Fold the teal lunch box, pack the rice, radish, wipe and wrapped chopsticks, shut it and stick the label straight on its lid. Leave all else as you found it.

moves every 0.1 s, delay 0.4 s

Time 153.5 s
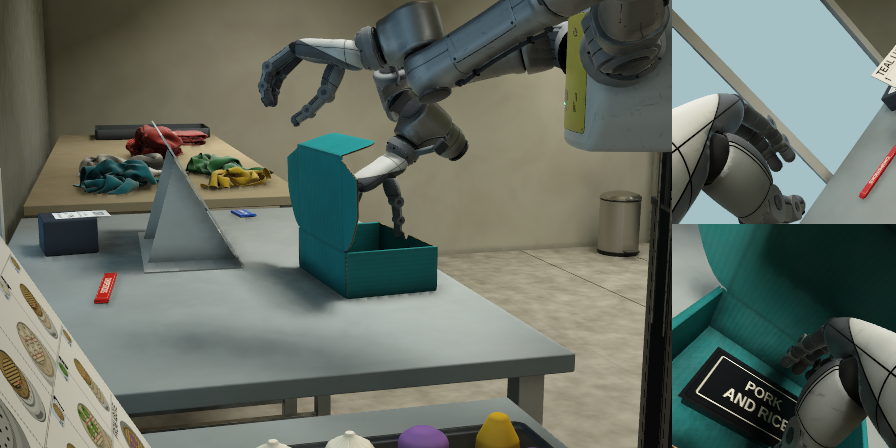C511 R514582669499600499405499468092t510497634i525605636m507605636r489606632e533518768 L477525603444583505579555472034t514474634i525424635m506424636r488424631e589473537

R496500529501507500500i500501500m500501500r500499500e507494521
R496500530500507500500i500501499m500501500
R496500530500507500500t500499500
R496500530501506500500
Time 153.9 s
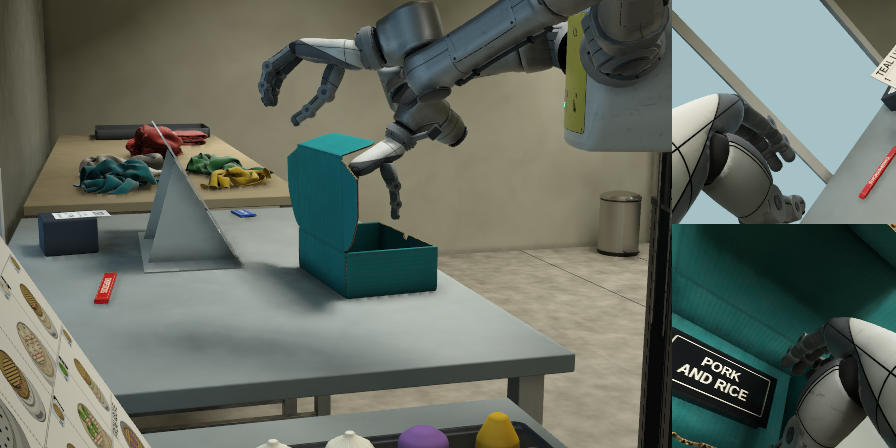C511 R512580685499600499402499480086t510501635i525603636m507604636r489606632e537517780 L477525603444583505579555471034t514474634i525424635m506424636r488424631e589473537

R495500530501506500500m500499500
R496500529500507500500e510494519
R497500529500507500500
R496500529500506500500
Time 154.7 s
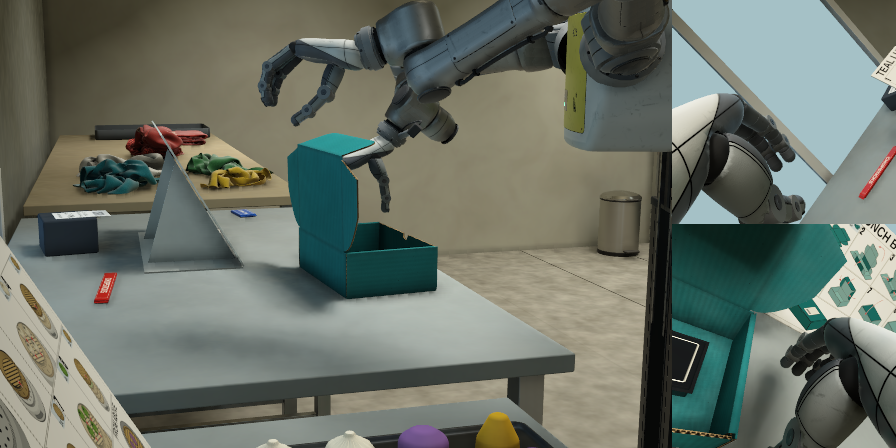C511 R508580711500600500400500501090t510498634i525604635m507604635r489605632e547514799 L477525603444583505579555472034t514474634i525424635m506424636r488424631e589473537

R496500529501507500500t500501500r500499500e511492515
R496500529500506500500e512493514
R496500529500506500500
R496500530500507500500
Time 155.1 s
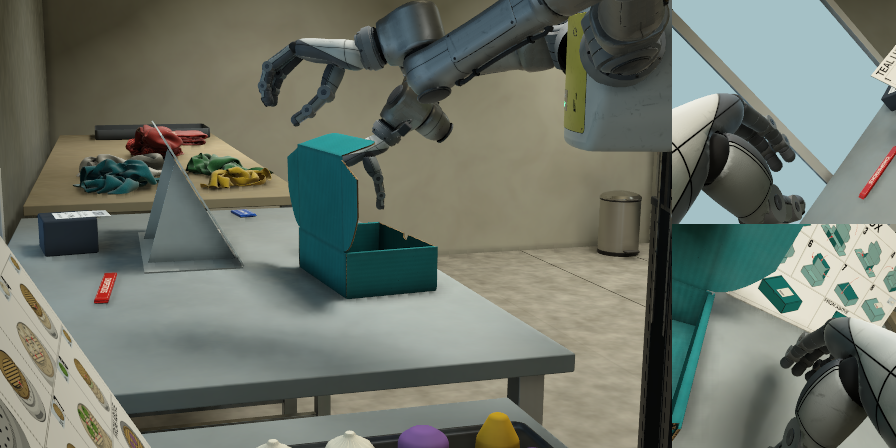C511 R506581723500600500401500511089t510498634i525603635m507604635r489604632e553513807 L477525603444583505579555472034t514474634i525424635m506424636r488424631e589473537

R496500530500507500500i500499500m500499500
R496500529500507501500
R496500529500507501500t500501500
R496500529500506500500e511492510
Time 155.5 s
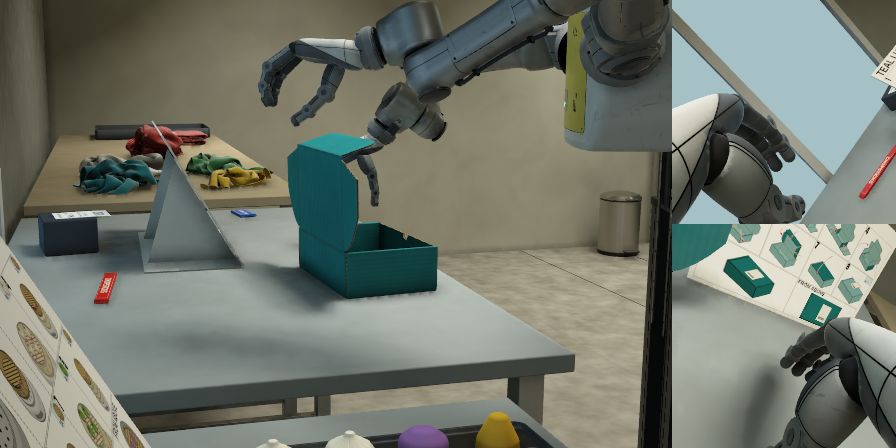C511 R503581736500600500402500520088t510499634i525603635m507604635r489603632e559510814 L477525603444583505579555472034t514474634i525424635m506424636r488424631e589473537

R496500529501506500500
R496499529501507500500
R496500530500507500500m500499500r500499500
R496500530500507500500
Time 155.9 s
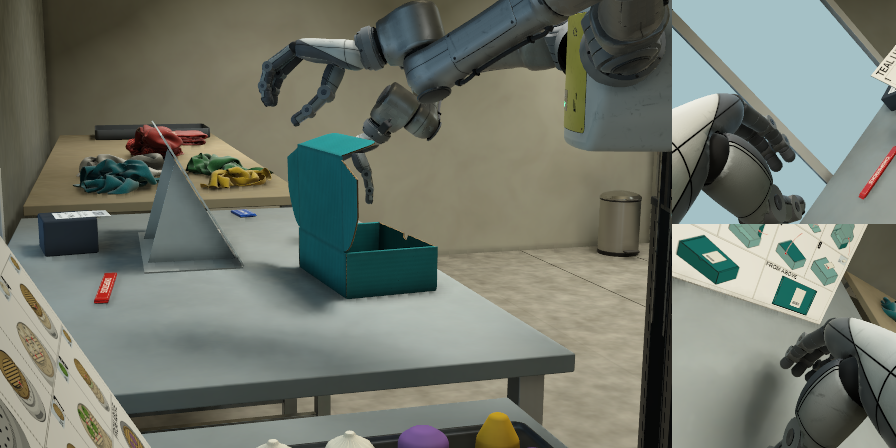C511 R501581748500600500405500530086t510500634i525602635m507603635r489603632e565508819 L477525603444583505579555472034t514474634i525424635m506424636r488424631e589473537

R496500529500507500500
R496500528500506500500e508493506
R496500529500506501500t500501500i500499500r500499500
R496499529500507501500
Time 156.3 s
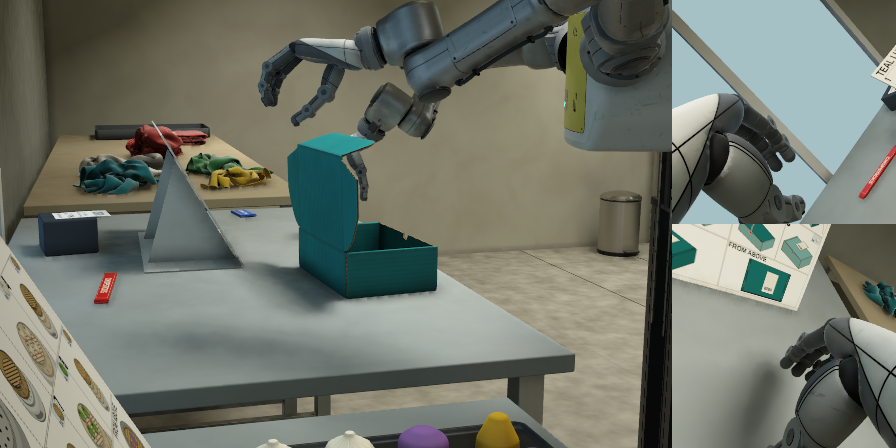C511 R499581761500600500408500540086t510500634i525602635m507602635r489603632e571506824 L477525603444583505579555472034t514474634i525424635m506424636r488424631e589473537

R496499530500507500500
R496500529500507500500
R496500529501507500500m500499500
R496500529501506500500e505494503
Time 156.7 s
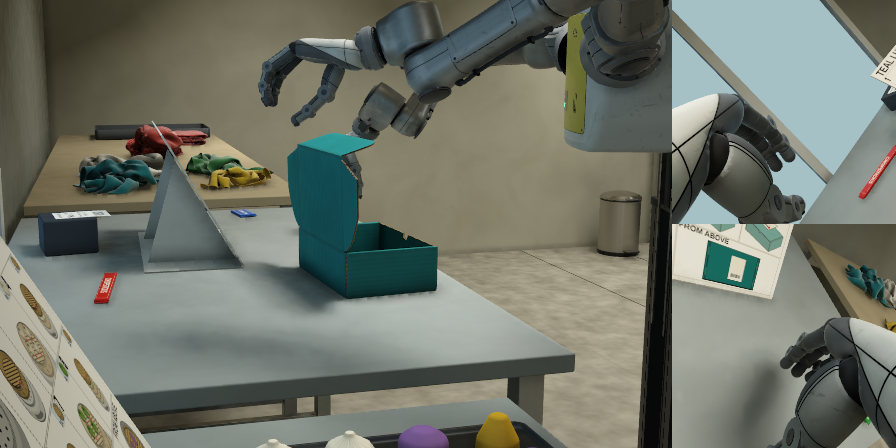C511 R497582772500600500412500548085t510500634i525602635m507602635r489602632e574504826 L477525603444583505579555471034t514474634i525424635m506424636r488424631e589473537

R496499529500506501500i500499500
R496499528500507501500
R496500529500507500500
R496500529501507500500
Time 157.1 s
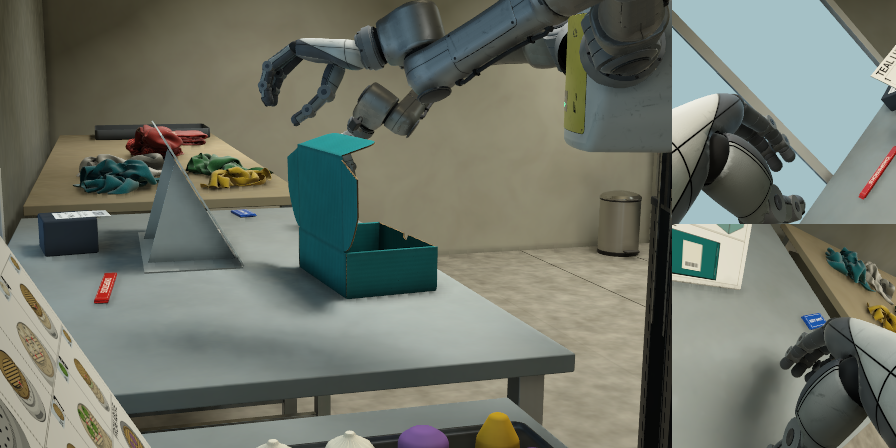C511 R495582787501600500418500558084t510501634i525601635m507602635r489602632e579501829 L477525603444583505579555471034t514474634i525424635m506424636r488424631e589473537

R496499528501506500500t500501500m500499500r500499500
R496499528500506501500
R496500529500507501500
R497500529500507500500e499498500
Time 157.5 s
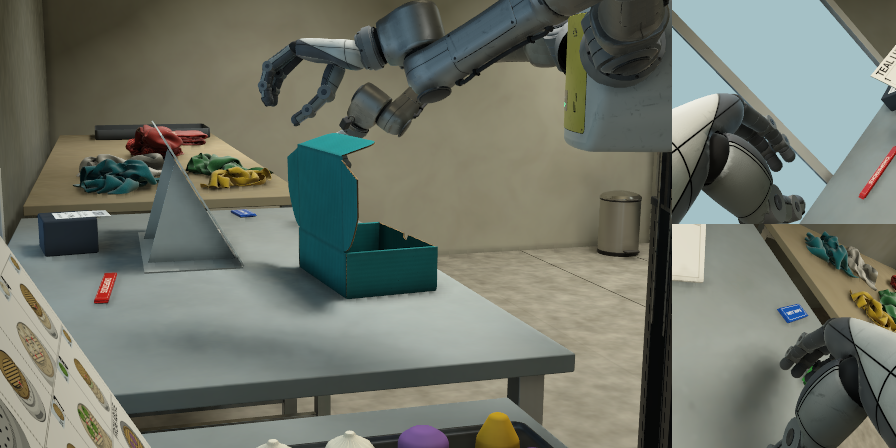C511 R492582799500600500425500566083t510501634i525601635m507601635r489602632e582500830 L477525603444583505579555471034t514474634i525424635m506424636r488424631e589473537

R496500531500507500500i500498500r500499500e497496499
R494500540501509500500i500499500m500499500
R493500548501511501500i500499500m499500500
R493500547501511501500t500501500m500499500
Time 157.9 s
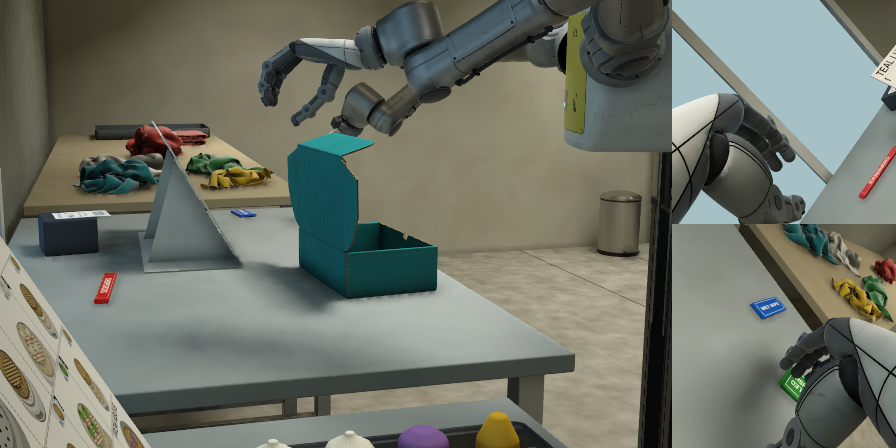C511 R490582810500600500431500572082t511502634i525601635m507600635r489601632e583500831 L477525603444583505579555471034t514474634i525424635m506424636r488424631e589473537

R494499538500509500500
R497499521500505500500
R500498506501502501500
hold
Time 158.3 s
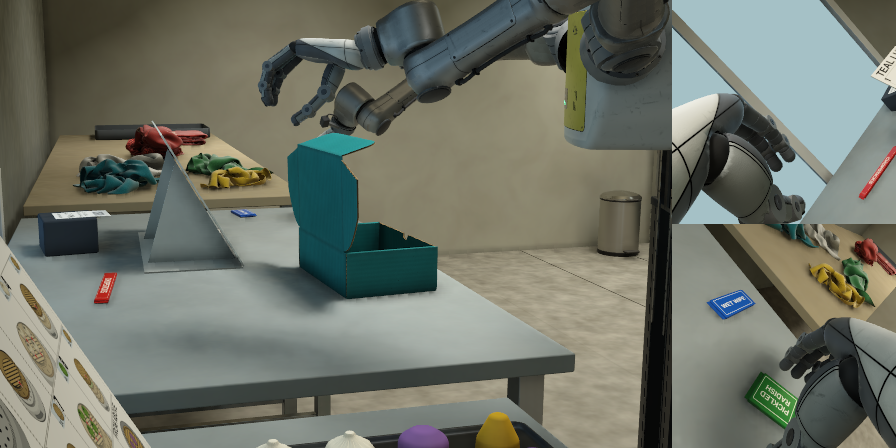C511 R487583830500600500443500582081t511502634i525599635m506600635r489600631e583500831 L477525603444583505579555472034t514474634i525424635m506424636r488424631e589473537

hold
hold
hold
R499510500500499500500
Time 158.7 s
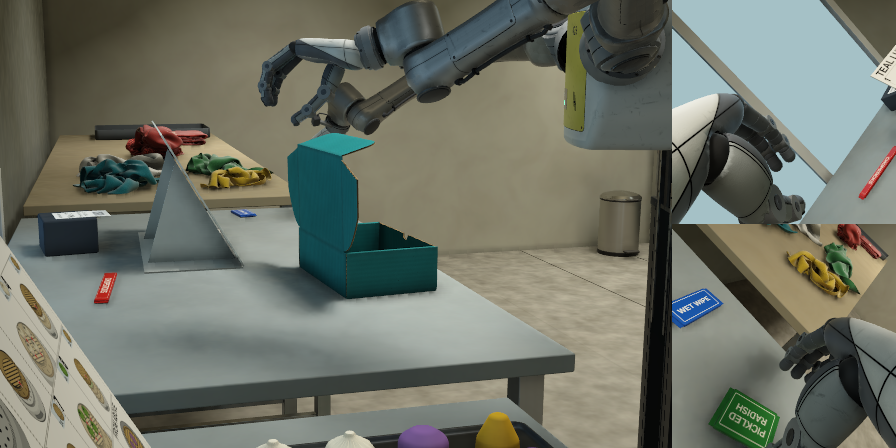C511 R486583838500600500448500586080t511503634i525599635m507599635r489600631e583500831 L477525603444583505579555471034t514474634i525424635m506424636r488424631e589473537

R499520500
R499527499500499500500
R498529500500498500500e492516494
R499529500e490515493
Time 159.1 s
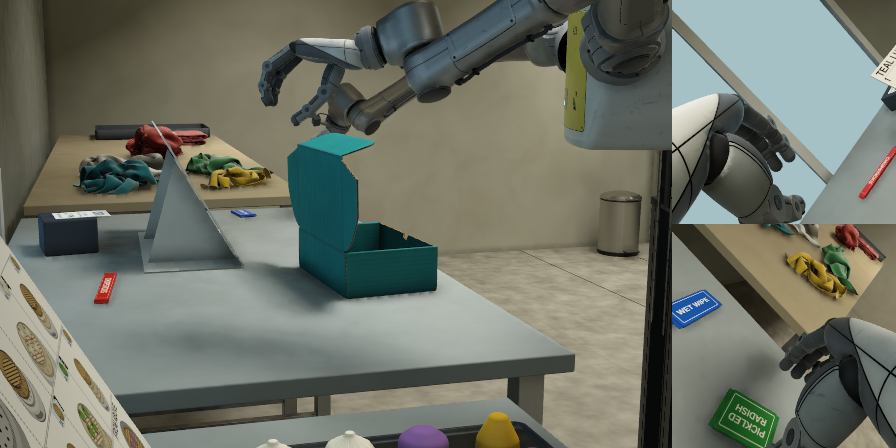C511 R485585838500600500448500585080t511503634i525599635m507599635r489600631e582501831 L477525603444583505579555471034t514474634i525424635m506424636r488424631e589473537

R500526499
R501520499
R501515500
R501507500
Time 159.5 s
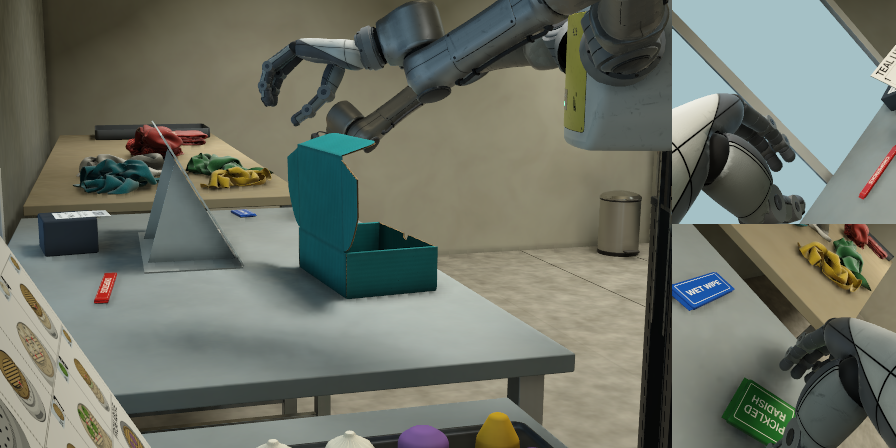C511 R484597838501600500446500584080t511503634i525599635m507599635r489600632e579508828 L477525603444583505579555471034t514474634i525424635m506424636r488424631e589473537

hold
hold
R501502500t500502500i500496501m500498501r500499500
Rt501505500i500493500m500494500r500495500
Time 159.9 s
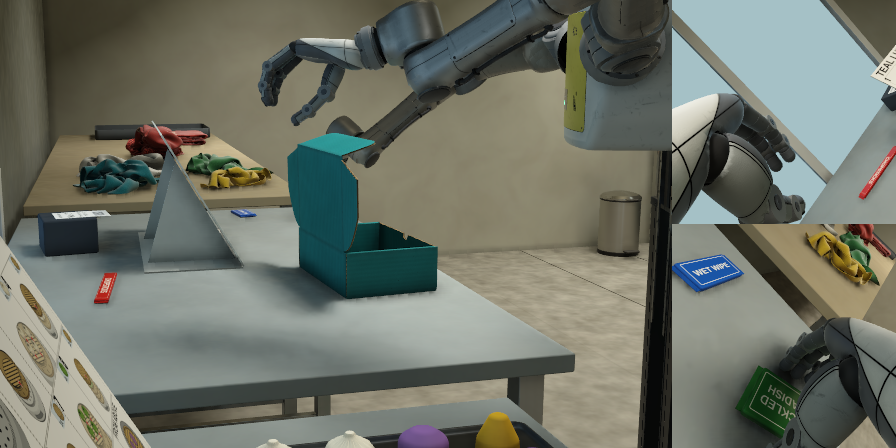C511 R484604838500600501446500584080t511503634i525599635m507599635r489600632e578512827 L477525603444583505579555472034t514474634i525424635m506424636r488424631e589473537

Rt501508500i500490500m500491500r500492500
Rt502510500i500489500m500488500r500490500
Rt502512500i500489500m500488500r500490500
Rt502512500i500488500m500489500r500489500
Rt502511500i500489500m500494500r500489500
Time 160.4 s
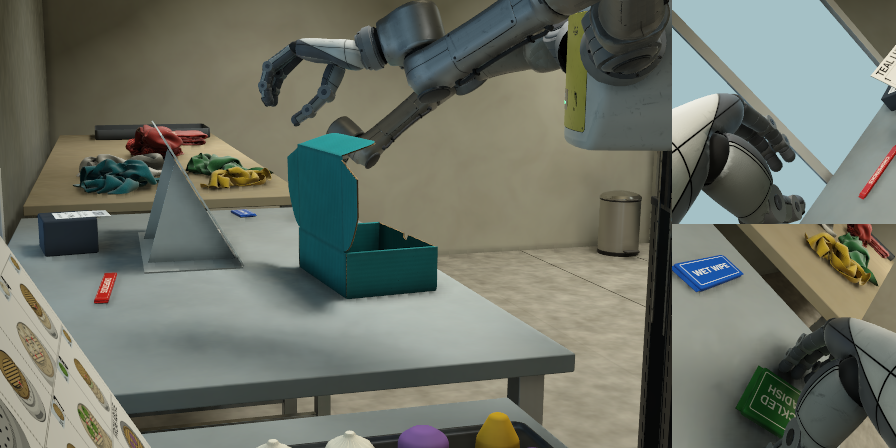C511 R484604838500600501446499584075t511505634i525594635m507597635r489597631e578512827 L477525603444583505579555472034t514474634i525424635m506424636r488424631e589473537

Rt500501500i500495500m500501500r500495500
Rt500502500i500499500m499500500r500499500
Rt500508499i500496499m500498499r500499499
Rt501515498i499494499m500496499r500498499
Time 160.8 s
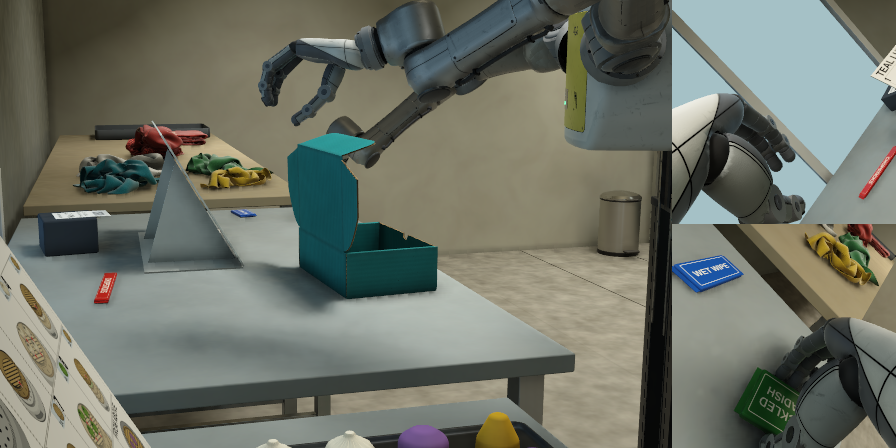C511 R484603838500600500446500584052t513515634i525584635m507583635r489584632e578512827 L477525603444583505579555472034t514474634i525424635m506424636r488424631e589473537

Rt501515498i499493499
Rt501515498i499491499m500495500r500498500
Rt501515499m500494500
Rt501515498
Rt501515498
Rt501515498
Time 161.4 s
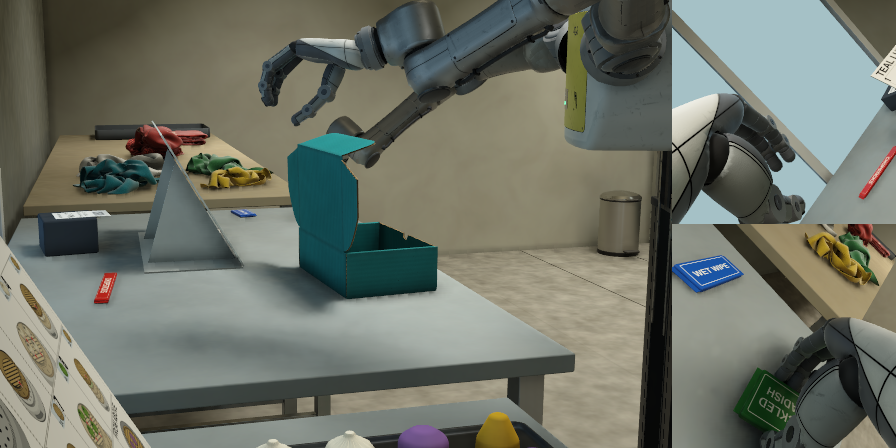C511 R484603838500600500446500584050t513516634i525582635m507583635r489582631e578512827 L477525603444583505579555472034t514474634i525424635m506424636r488424631e589473537

Rt501515498
R502499499t501515498
R502493499t501515498
R501483500t501515498
R501473500t501515498
R501465500t501515498r500498500
R501459499500499500500t501515498
R502459495500498500500t501515498e503475504
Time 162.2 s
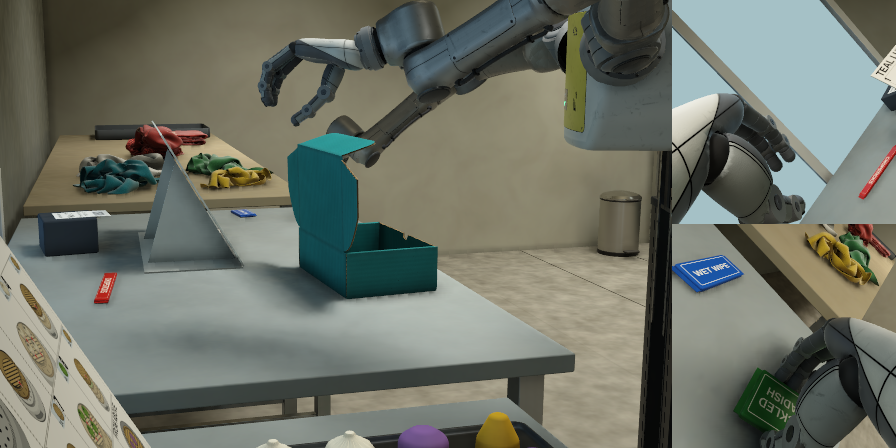C511 R484602838500600500446500584050t513516634i525582635m507583636r489581631e579510828 L477525603444583505579555471034t514474634i525424635m506424636r488424631e589473537

R502462488500497500500t501515498
R505471475500494500500t501515498
R507482464500492499500t500515498m499494498
R506491464499492499500t500515498
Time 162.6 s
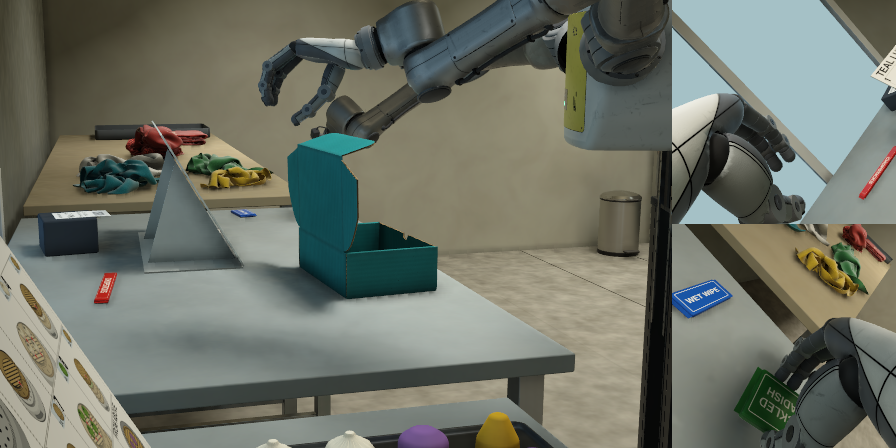C511 R484587838500600500445500584050t513516634i525582635m507582636r489581631e582501830 L477525603444583505579555472034t514474634i525424635m506424636r488424631e589473537

R506497468499492500500t500515498
R506500470500492500500t500515498
R506500471500493500500t500515498
R505500471499493500500t500515498e495500498 Le497501501
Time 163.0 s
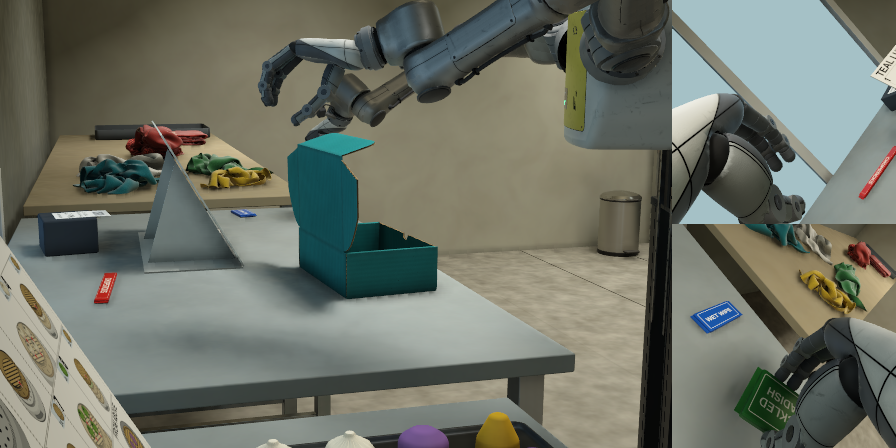C511 R486576826500600501438499578050t513516634i525582635m506582636r489581632e584496832 L477525603444583505579555471034t514474634i525424635m506424636r488424631e589473537

R505500471499493499500t500515498e494499496
R506499470500493499500t500515498
R506500470500493500500t500515498
R505499471499493500500t500515498
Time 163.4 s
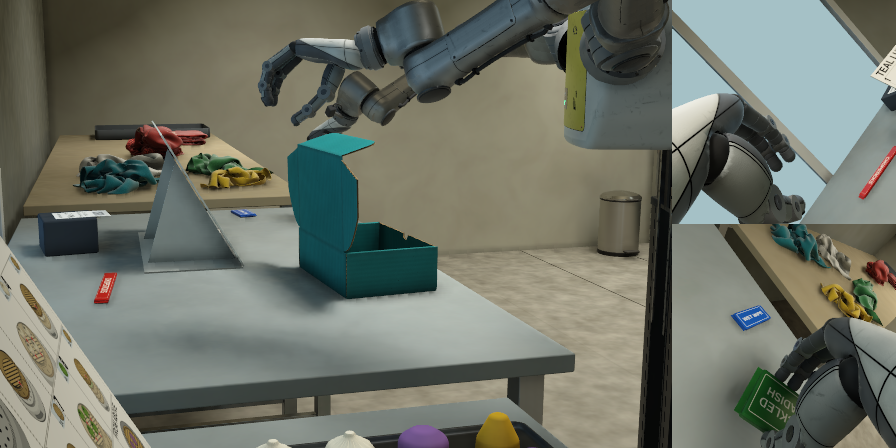C511 R488576813499600501429499571050t513516634i525582635m506582635r489581632e584496832 L477525603444583505579555471034t514474634i525424635m506424636r488424631e589473537

R506500471499493500500t500515498
R506500471500493500500t500515498
R506500471500493500500t500515498e490501495
R506500471499492500500t500515498
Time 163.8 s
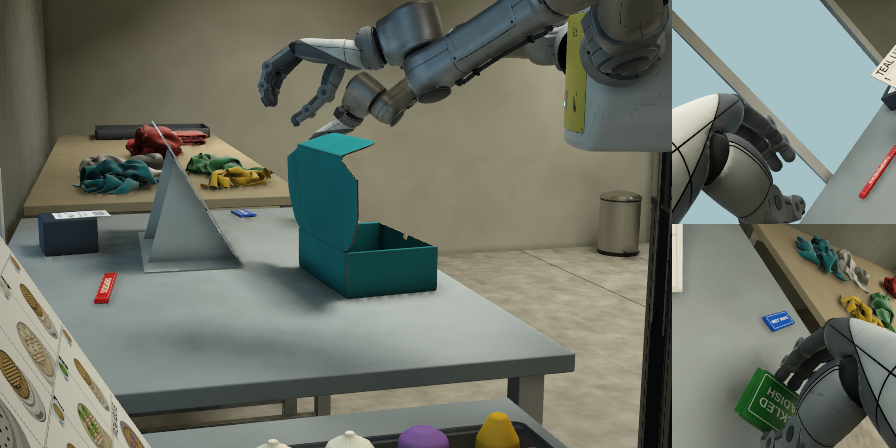C511 R490576800500600501422499563050t513516634i525582635m506582635r489581632e582497831 L477525603444583505579555471034t514474634i525424635m506424636r488424631e589473537

R506499471499492500500t500515498
R506500472500493499500t500515498
R506500471500493500500t500515498
R505499471500493500500t500515498
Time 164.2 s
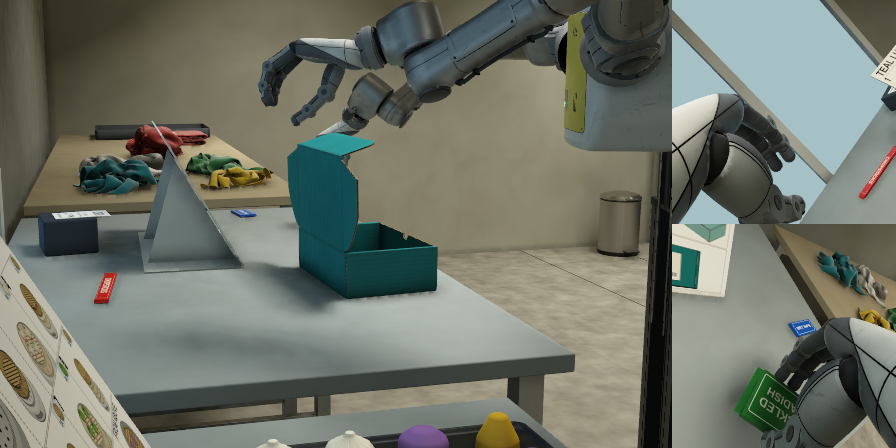C511 R492576787500600501416499554050t513516634i525582635m506582635r489581632e579498829 L477525603444583505579555472034t514474634i525424635m506424636r488424631e589473537

R506500471500493500500t500515498
R506499471499493500500t499515498i500492499
R506500471499493500500t499515498e487504491
R506500472500493500500t499515498e485501490
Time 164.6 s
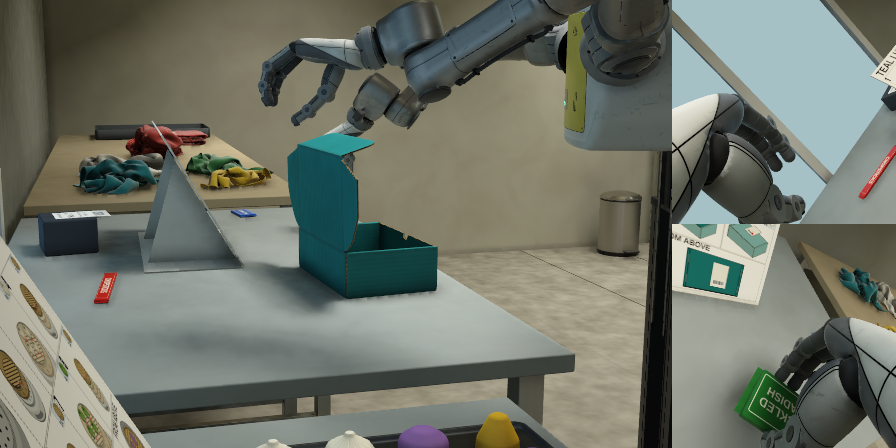C511 R495577774500600501410500544050t513516634i525582635m506582635r489581632e575501827 L477525603444583505579555472034t514474634i525424635m506424636r488424631e589473537

R506500471500493500500t499515498e486505490
R506499471499493500500t499515498m500494498e487506490
R506499471499493500500t499515498
R506500471500493500500t499515498
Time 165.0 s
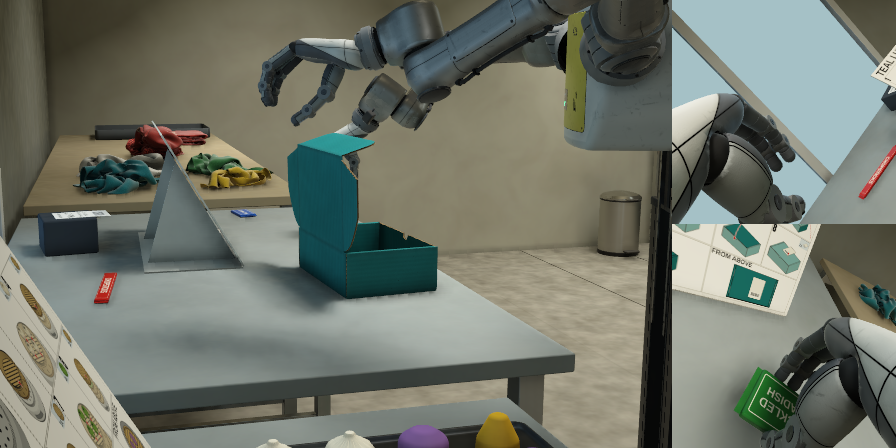C511 R497576761500600500406500534050t513516634i525582635m506582635r489581632e569502823 L477524603444583505579555472034t514474634i525424635m506424636r488424631e589473537

R506499471500493500500t499515498
R506500471500493499500t499515498
R506500472500493500500t499515498
R506499472499493500500t499515498e485503485
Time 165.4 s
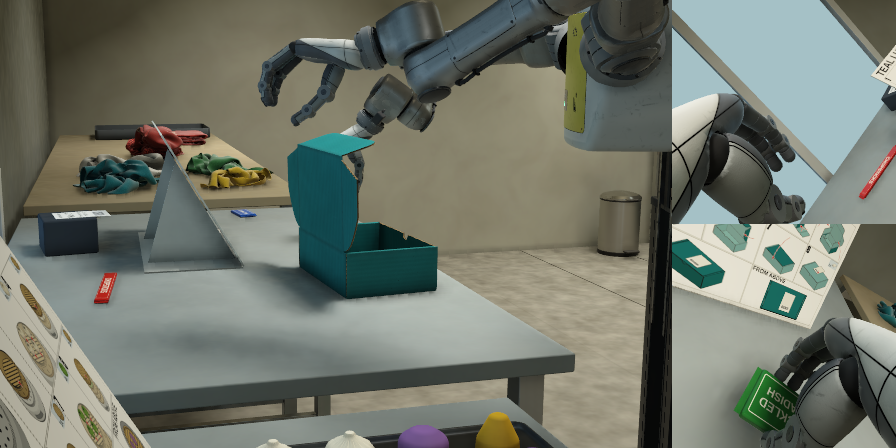C511 R499577748500600500403500524050t513516634i525582635m506582635r489581632e564505819 L477525603444583505579555472034t514474634i525424635m506424636r488424631e589473537

R506499471499492500500t499515498
R506499471500492500500t499515498
R506500472500493500500t499515498
R506500471499493500500t499515498
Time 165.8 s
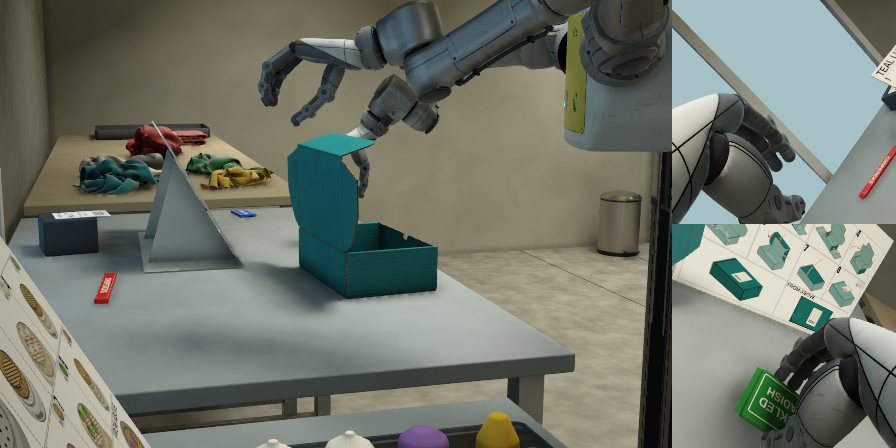C511 R501577735500600500401500514050t513516634i525582635m506582635r489581632e558507813 L477525603444583505579555472034t514474634i525424635m506424636r488424631e589473537

R506499471499493500500t499515498e486504482
R505499472500493500500t499515498e485501481
R505500472500493500500t499515498e486502481
R506500472499493500500t499515498
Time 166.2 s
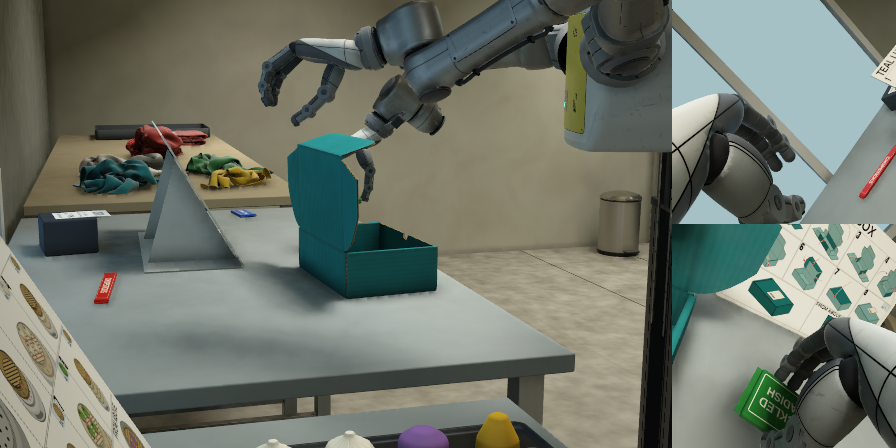C511 R503577722500600500400500502050t513516634i525582635m506582635r489581632e552510806 L477525603444583505579555472034t514474634i525424635m506424636r488424631e589473537

R506499472499493501500t499515498
R506499472500493501500t499515498
R506499472500493500500t499515498
R506500472500493500500t499515498e488500479
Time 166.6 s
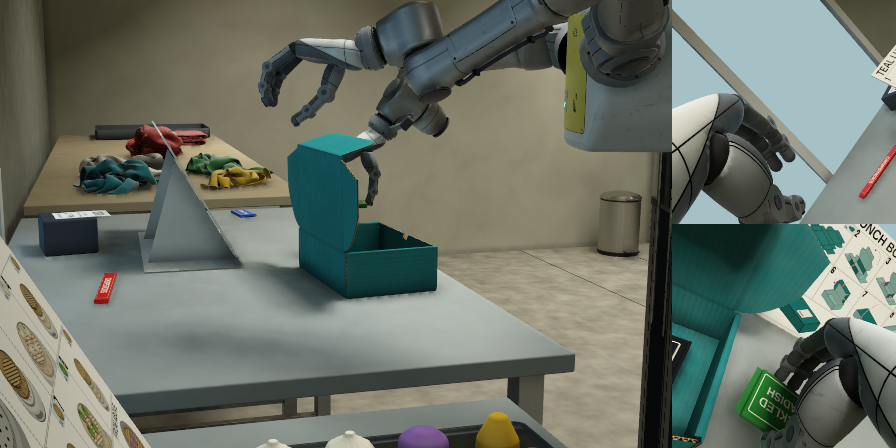C511 R505577709500600500400500492050t513516634i525582635m506582635r489581632e546511798 L477525603444583505579555472034t514474634i525424635m506424636r488424631e589473537

R506499472499493500500t499515498
R506499473499493500500t499515498
R506499473500493500500t499515498
R507499469500492500500t499515498
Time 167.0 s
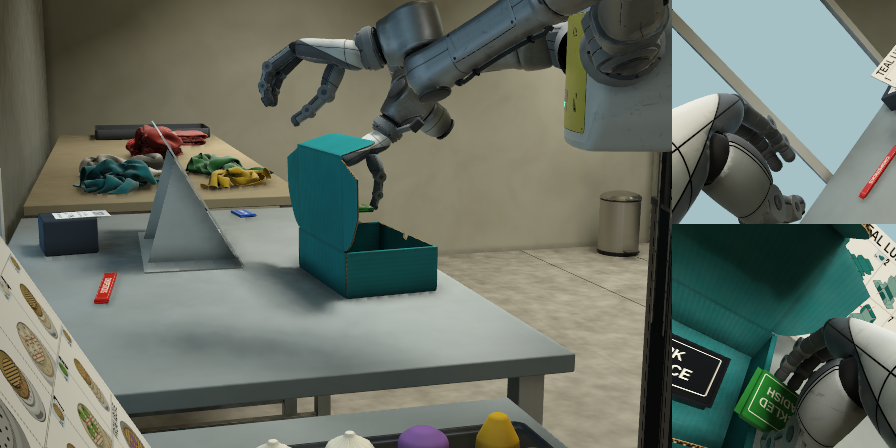C511 R507577697500600500402500481050t513516634i525582635m506582635r489581632e540513788 L477525603444583505579555472034t514474634i525424635m506424636r488424631e589473537

R507499468499492500500t499515498e490500473
R505499480499495500500t499515498e494499483
R502499494t499515498
R501499501t499515498
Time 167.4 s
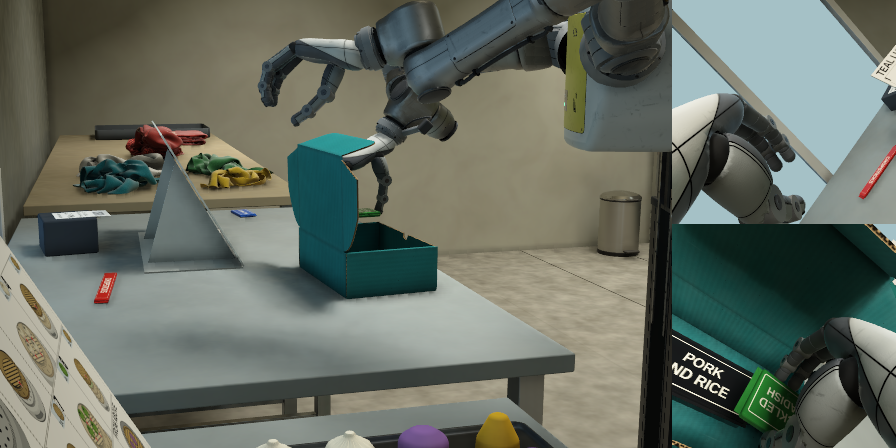C511 R510577684500600500404500470050t513516634i525582635m506582635r489581632e536514779 L477525603444583505579555472034t514474634i525424635m506424636r488424631e589473537

Rt499515498
Rt499515498
Rt498515498
R498503500t498515498
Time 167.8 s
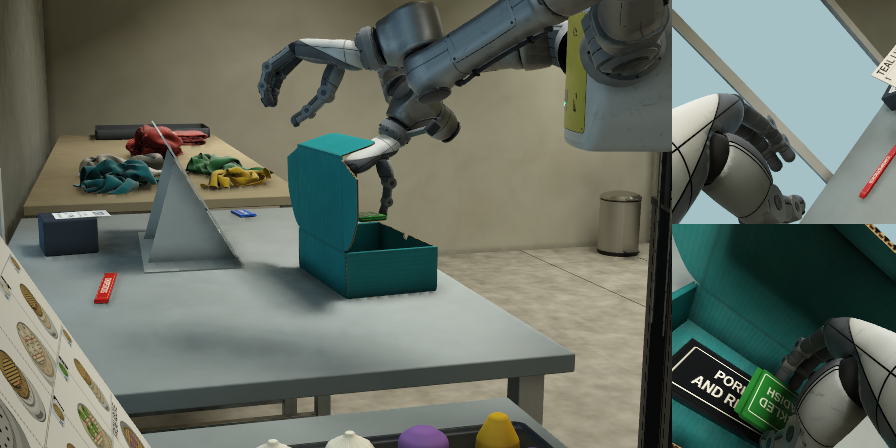C511 R511578676500600500406500465050t513516634i525582635m506582635r489581632e534514775 L477525603444583505579555472034t514474634i525424635m506424636r488424631e589473537

R492510498t498515498
R489517497t498515498
R490523497t498515498
R492525498500500501500t498515498
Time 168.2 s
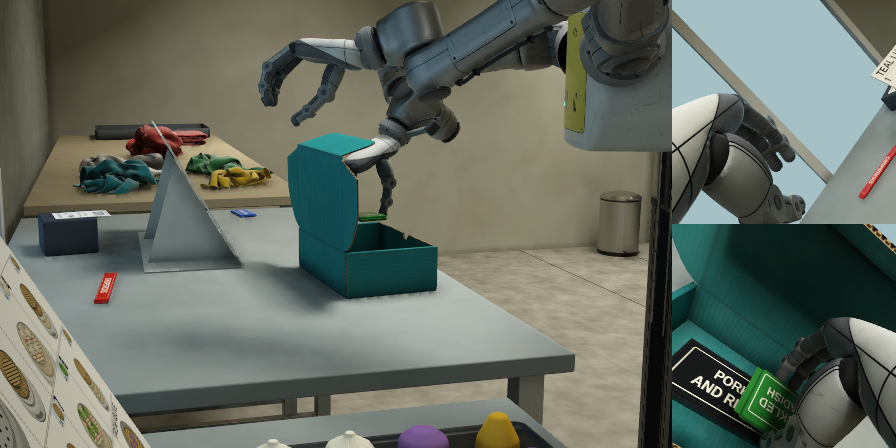C511 R511578676500600500406500465050t513516634i525582635m506582635r489581632e534514774 L477525603444583505579555472034t514474634i525424635m506424636r488424631e589473537

R495525499t498515498e502515494
R498521500t498515498
R500516500t498515498
R501509501t499508499i500496499m500497499r500499500
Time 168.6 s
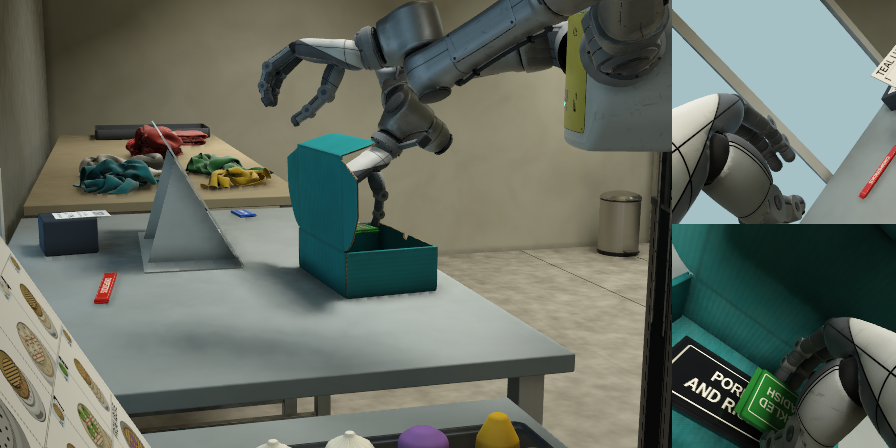C511 R506586675501600500406501465050t513516634i525582635m506582635r489581632e535521772 L477525603444583505579555472034t514474634i525424635m506424636r488424631e589473537

R501503501t500501500i500499500m500499500r500499500
Rt500499500i500501500m500501500r500501500
hold
Ri500502500m500502500r500502500
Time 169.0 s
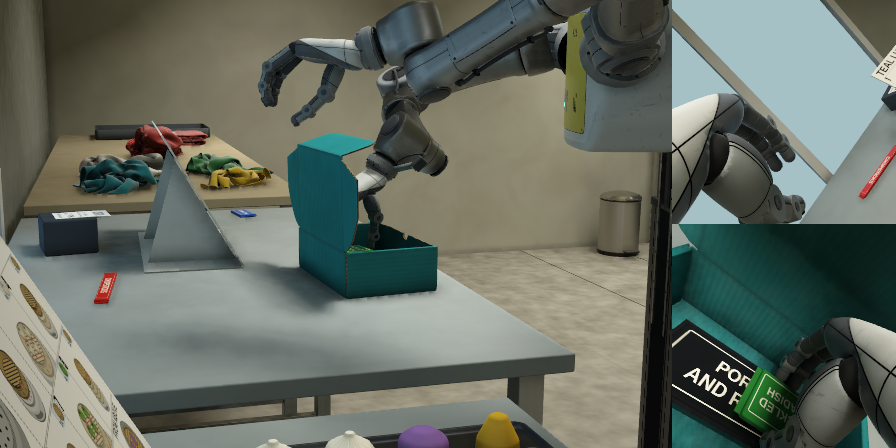C511 R505595674500600500406500465050t513516634i525582635m506582635r489581631e536525771 L477525603444583505579555472034t514474634i525424635m506424636r488424631e589473537

Rt500499500i500502500m500502500
Rt499496500i500506500m500506500r500506500
Rt499495500i500509500m500509500r500509500
Rt500497500i500507500m500509500
Rt500501500i500502500m500505500
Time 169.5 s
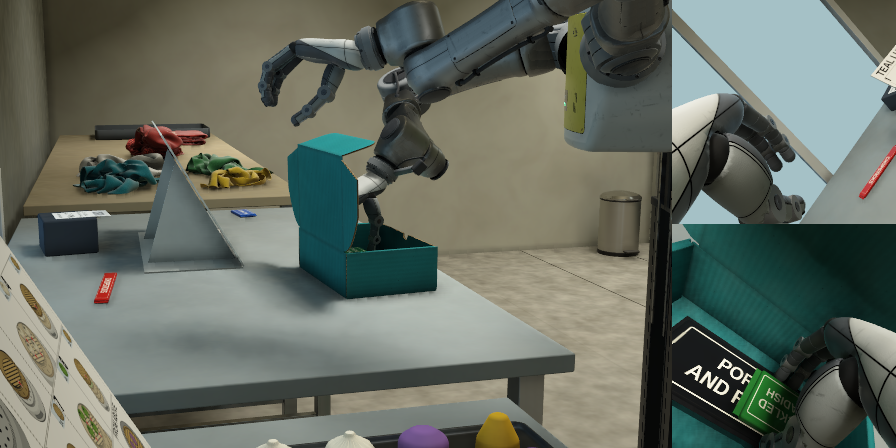C511 R505595674500600500406500465054t512513634i525584635m506584635r489583631e536525771 L477525603444583505579555472034t514474634i525424635m506424636r488424631e589473537

Rm500499500r500501500
hold
hold
R502491501
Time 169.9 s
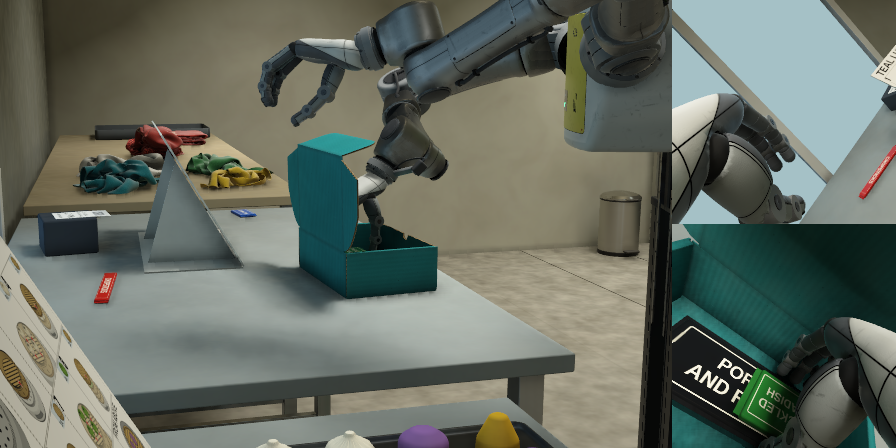C511 R505596674500600500406500465066t512510634i525592635m506593635r489592631e536525771 L477525603444583505579555472034t514474634i525424635m506424636r488424631e589473537

R504482502
R508474504
R511468505e496478506
R513467505e496477505
R513471505e497480505
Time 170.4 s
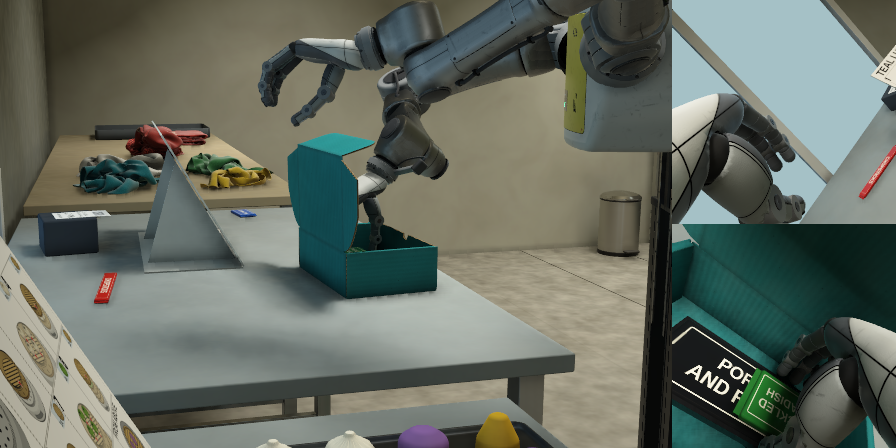C511 R505593674500600500406500465064t512511634i525591635m506591635r489592631e536524772 L477525603444583505579555472034t514474634i525424635m506424636r488424631e589473537

R509483504
hold
hold
hold
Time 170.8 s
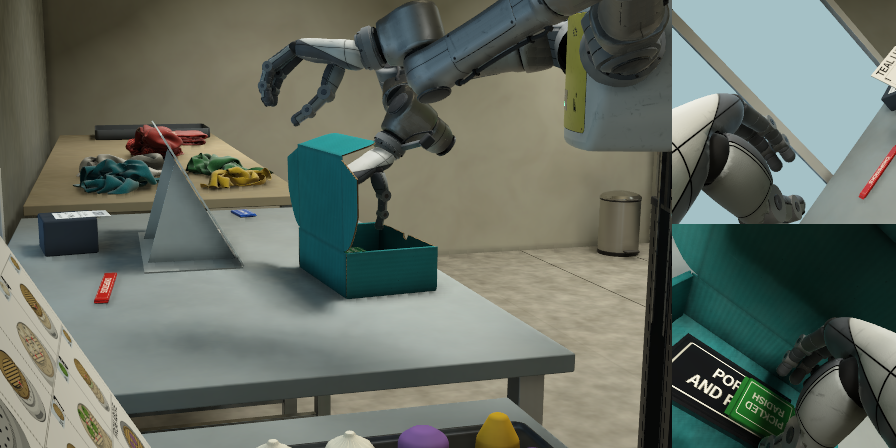C511 R509580676499600500406499465064t512511634i525591635m506591635r489592631e535515775 L477525603444583505579555472034t514474634i525424635m506424636r488424631e589473537

hold
Rt500498501i499503501m500494499r500498500
Rt498491501i496510501m499477489r499483495
Rt497484500i494513501m499463470r499459476
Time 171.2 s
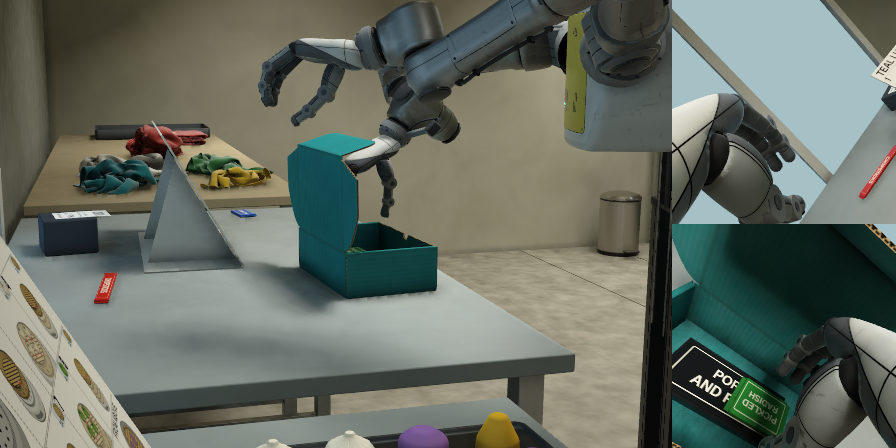C511 R511578677500600500406500465064t512511634i525591635m506591635r489592631e535514775 L477525603444583505579555472034t514474634i525424635m506424636r488424631e589473537

Rt497483498i493516498m500465455r500458455
Rt498488498i495511498m501480463r502473448
Rm500494478
Rm501499491
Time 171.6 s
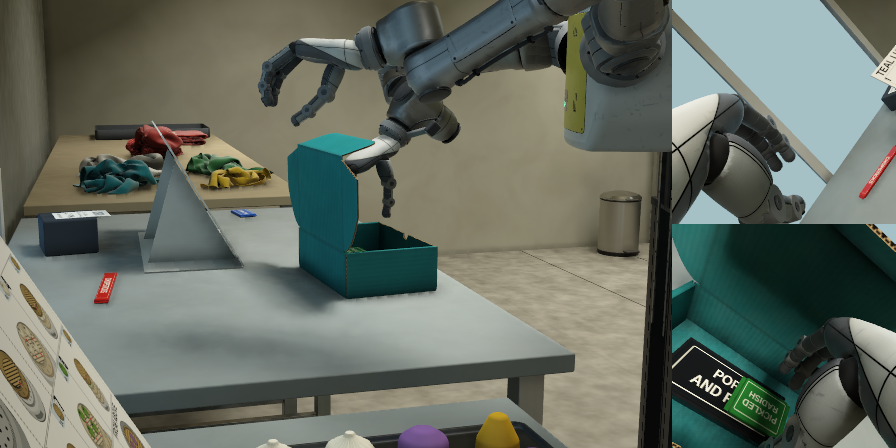C511 R511578677500600500406500465066t510502635i521601637m506566622r487570624e535514775 L477525603444583505579555472034t514474634i525424635m506424636r488424631e589473537

Rm500500495r500500496
hold
Lt499504501i499495502m500504497r500501500
Lt497515502i497483503m499518485r500512494
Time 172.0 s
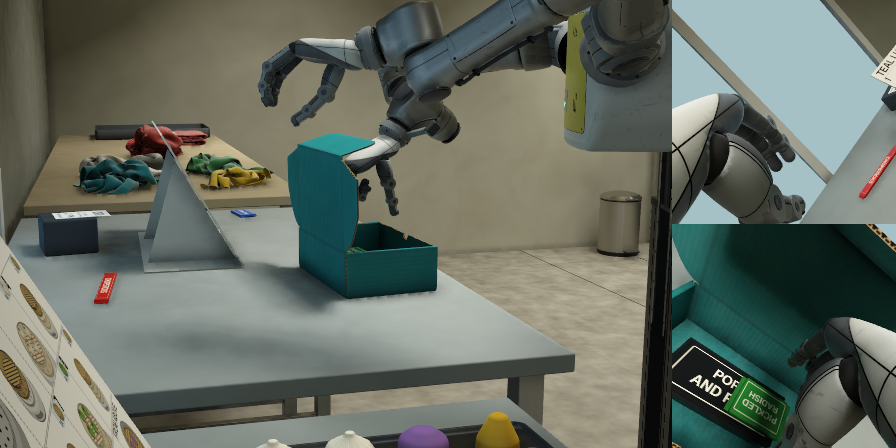C511 R511578677500600500406500465073t509490633i517610635m506547583r489543572e535514775 L477525603444583505579555472034t514474634i525424635m506424636r488424631e589473537

Lt496526501i496474501m499525467r500530473
Lt495529498i493476498m500522454r500530456
Lt497521496i494481496m501511466r501517453
Lr501504472
Lm501501494r501500486
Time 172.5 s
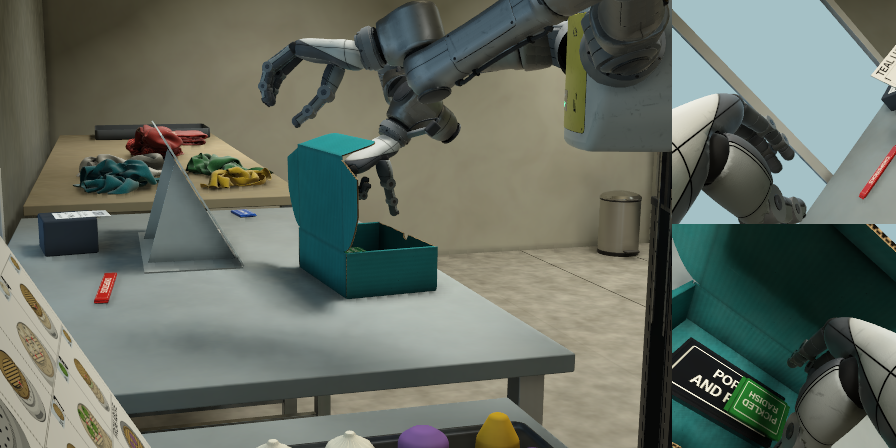C511 R511578677500600500406500465072t509490633i516610635m506547580r489543571e535514775 L477525603444583505579555472043t513484636i523412638m506437625r488432627e589473537

Lt500502500m500499495r500500494
hold
hold
hold
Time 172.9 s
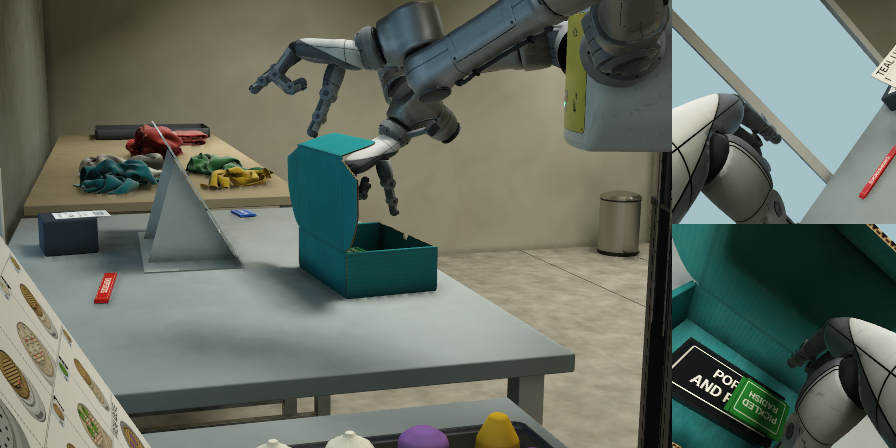C511 R511578677500600500406500465072t509490633i516610635m506547580r489543571e535514775 L477525603444583505579555472072t509509633i517388634m506454584r489457576e589473537

hold
R498500516500499500500t500501501i500501500
R495501532t501503501i500499501
R493501545t500507502i500496501m500500499
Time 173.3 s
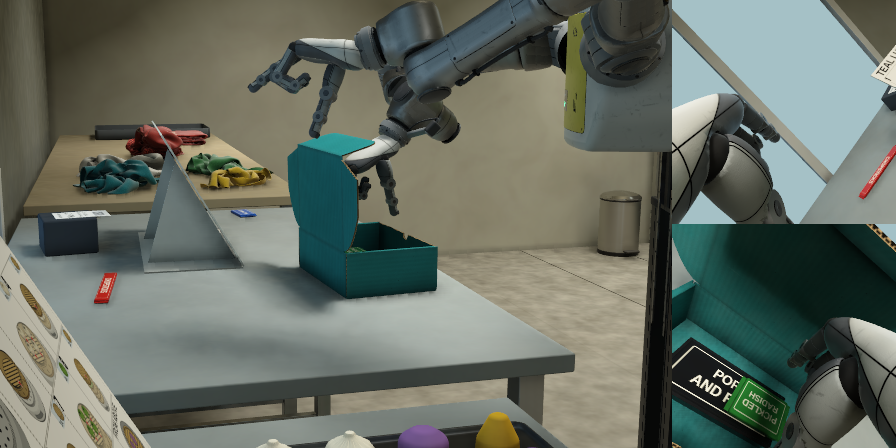C511 R511578677500600500406500465072t509490633i516610635m506547580r489543571e535514775 L477525603444583505579555472074t509510633i517388634m506452580r489457571e589473537

R492501551t500501500i500498500m501500500e520490543
R493502544500499500500t500501500
R494502533t500501500i500501500m500500499
R495501528t500500499i500505499m499500500
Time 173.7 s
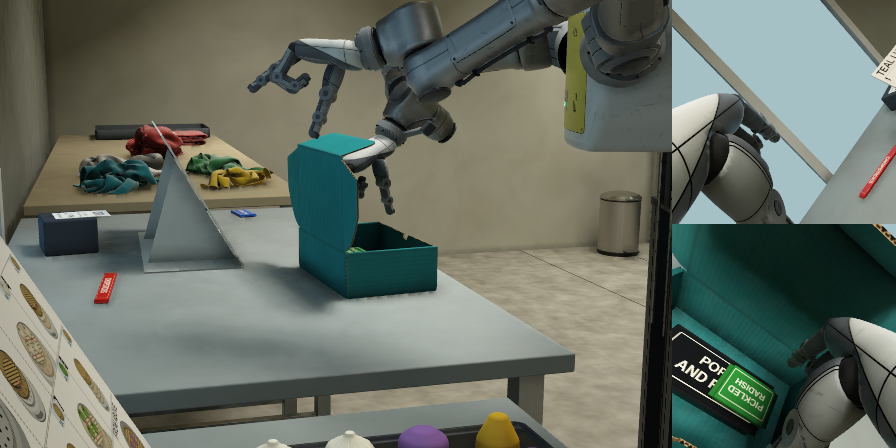C511 R509578686500600500407500464070t509492634i517610635m506547580r489543571e537513781 L477525603444583505579555472074t509510633i517388634m506452580r489457571e589473537

R495501528t500502500i499502499
R496501529t500503501
R496501530t500501500i500503499e514492518
R496501529t500501500i500503499m501500500
